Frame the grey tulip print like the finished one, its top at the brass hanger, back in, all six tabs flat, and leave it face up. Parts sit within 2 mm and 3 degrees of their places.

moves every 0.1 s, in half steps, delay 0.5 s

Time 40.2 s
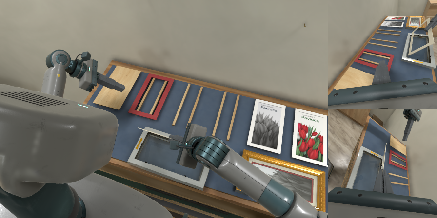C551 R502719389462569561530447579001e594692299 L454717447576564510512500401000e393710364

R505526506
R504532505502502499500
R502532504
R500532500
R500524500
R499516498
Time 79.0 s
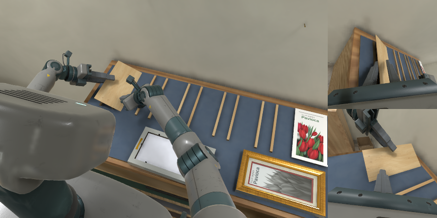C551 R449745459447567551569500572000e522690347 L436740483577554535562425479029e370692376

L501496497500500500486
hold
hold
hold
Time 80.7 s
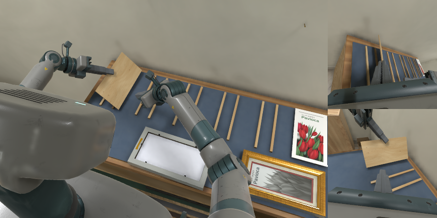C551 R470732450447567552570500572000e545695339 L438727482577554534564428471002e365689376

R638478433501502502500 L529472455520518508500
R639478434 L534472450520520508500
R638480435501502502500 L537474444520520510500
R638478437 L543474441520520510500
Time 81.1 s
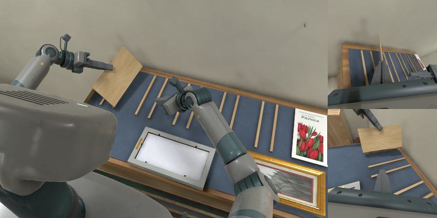C551 R491730440447566553571500570000e562698328 L438719479577555532563434459002e361687376

R638480435500504500500 L544476436522522509500
R639478434 L549478432522522509500e496510487
R639480434 L552476428523524511500
R638480433503502501500 L556478424526524512500
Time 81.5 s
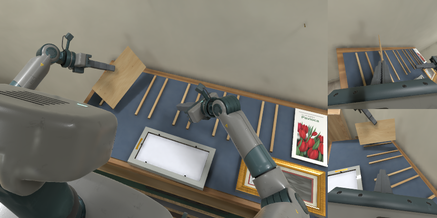C551 R513727430448566554572500569000e579697315 L442715473578555530562442446002e358687374

R638480435 L561478419527526514500
R638480435501504502500e554466420 L563480414528526513500
R636480436 L568480407531530514500
R630480439 L572484401534532515500
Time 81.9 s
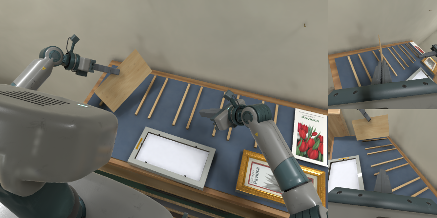C551 R534724420449565555573500568000e592693302 L449711464578556528558453433002e356687371

R613482445500502500500 L575488394537534516500
R592484455 L575492394538532515500
R561490470 L576496392539534517500
R534492483 L575498390539534517500
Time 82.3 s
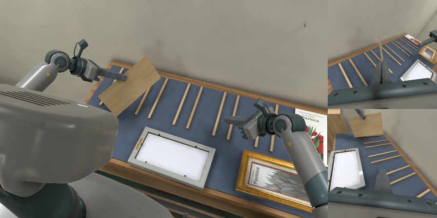C551 R556721410449565557574500567000e603687288 L458708452577558526551467421002e354688369

L578500386537534517500
R503498496 L577500385537534517500
L579500384537534517500
L579502384537534517500
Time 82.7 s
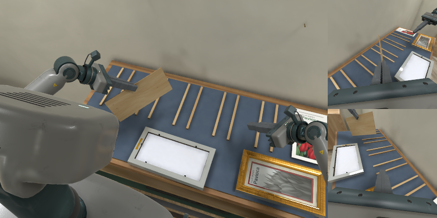C551 R574718401449565557575500566000e610681278 L469706437576560524539488409002e355690368

L577502385537534517500
R499498498 L574504388537534517500
L569504395537536517500
L563506405536536518500
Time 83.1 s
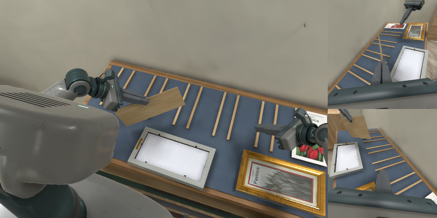C551 R579717400450565557575500566000e611679276 L481707420575562524522511403002e359693368

L548510425533534517500
L534514446532532516500
L517532467527528514500
L507546483523522511500
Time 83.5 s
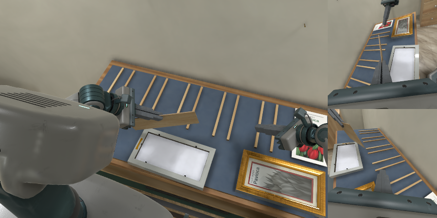C551 R579718399450565557575500566000e611679276 L494707402573564523502532405002e368698369

L501548493514514506500
L496538497509508505500
L496526497
L497514499
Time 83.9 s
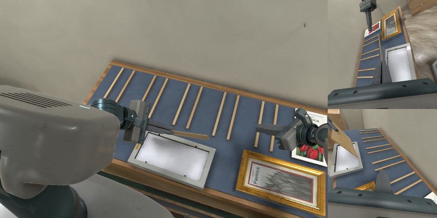C551 R579718399450565557575500566000e611679276 L503709389571567522481549415002e378700371

hold
L497502499
hold
hold
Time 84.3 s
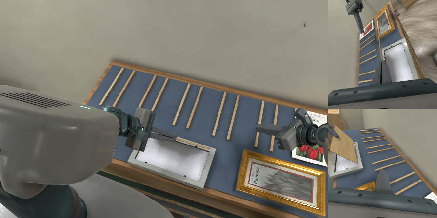C551 R579717399450565557575500566000e611679276 L504716387570568522470556422002e378701371

hold
hold
hold
R496498500 L496498500
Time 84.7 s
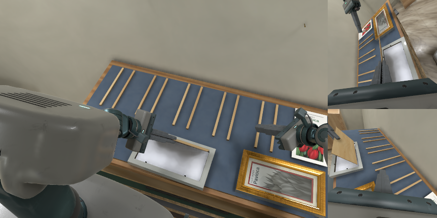C551 R579718399450565557575500566000e611679276 L504718387569568522469556423002e377701370

hold
hold
hold
R496496497 L497498499
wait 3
R497498499 L499504503
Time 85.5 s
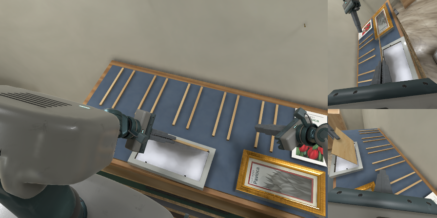C551 R579718400450565557575500566000e611680276 L503718387569568522469556423002e377701370

L501510506496500500500
L501518506
L501520506496498500500
L499522503
L498520501
L499514498
L499510498500500500500
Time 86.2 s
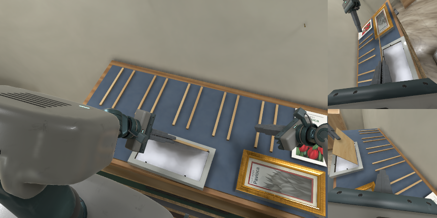C551 R579717399450565557575500566000e611679276 L504719388569569522469556423002e377701370

L499506498
L497504499
L497502499
L497500499500500500525
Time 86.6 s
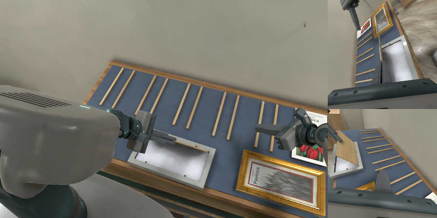C551 R579718400450565557575500566000e611680276 L504722389569569521470554421002e377702369

hold
hold
hold
L496500497
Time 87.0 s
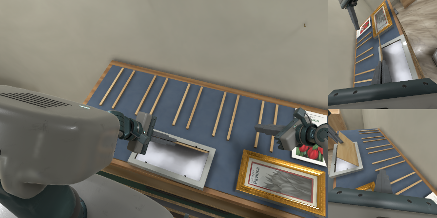C551 R579718399450565557575500566000e611680276 L504724389569569521470554421002e377702368

L496506491
L491512482
L490522474
L487530469
L486536467
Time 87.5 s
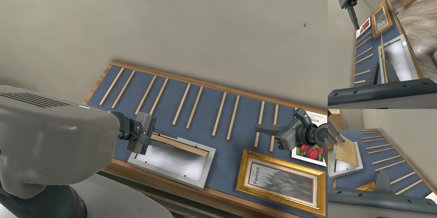C551 R579718399450565557575500566000e611680276 L504724389569569521470554421027e376702368

L486540467
L488542470
L487544473
L488546475
